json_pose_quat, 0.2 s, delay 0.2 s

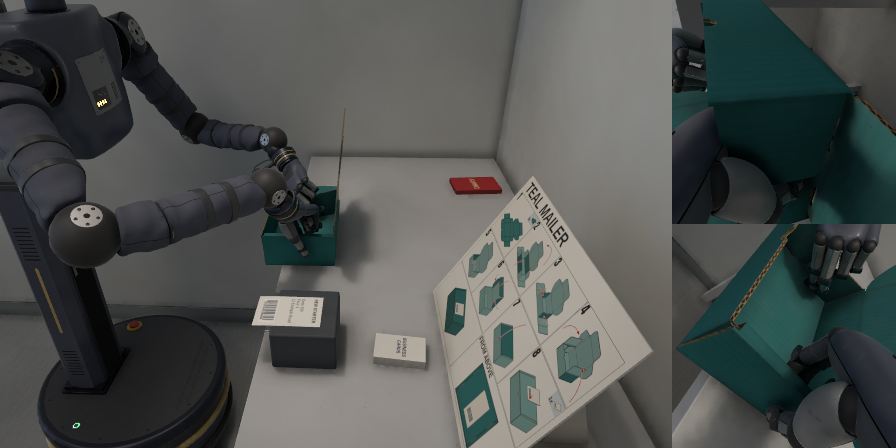R 550 -126 792, 32 -7 -95, 5 100 -5, 8, tips 15 39 123, 23 61 124, 6 62 123, -11 45 59, -22 42 51. L 562 89 775, 74 -8 -67, 10 99 0, 0, tips 19 -42 122, 22 -54 126, 5 -50 123, -10 -43 56, -22 -41 51. Base. Camera 663 -1011 1380, -4 86 -51, 100 4 -1
{"right": {"position": [0.550, -0.126, 0.792], "rotation": [0.162, 0.018, 0.986, -0.030], "gripper": 0.008, "thumb": [0.015, 0.039, 0.123], "index": [0.023, 0.061, 0.124], "middle": [0.006, 0.062, 0.123], "ring": [-0.011, 0.045, 0.059], "little": [-0.022, 0.042, 0.051]}, "left": {"position": [0.562, 0.089, 0.775], "rotation": [0.407, 0.046, 0.912, -0.021], "gripper": 0.000, "thumb": [0.019, -0.042, 0.122], "index": [0.022, -0.054, 0.126], "middle": [0.005, -0.050, 0.123], "ring": [-0.010, -0.043, 0.056], "little": [-0.022, -0.041, 0.051]}, "base": [0.000, 0.000, 0.000]}

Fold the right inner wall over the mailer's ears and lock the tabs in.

{"right": {"position": [0.551, -0.126, 0.793], "rotation": [0.158, 0.019, 0.987, -0.032], "gripper": 0.000, "thumb": [0.015, 0.043, 0.122], "index": [0.022, 0.059, 0.123], "middle": [0.006, 0.063, 0.123], "ring": [-0.011, 0.045, 0.058]}, "left": {"position": [0.562, 0.088, 0.774], "rotation": [0.407, 0.047, 0.912, -0.023], "thumb": [0.018, -0.063, 0.113], "index": [0.020, -0.038, 0.119], "middle": [0.005, -0.042, 0.118], "little": [-0.021, -0.041, 0.051]}}
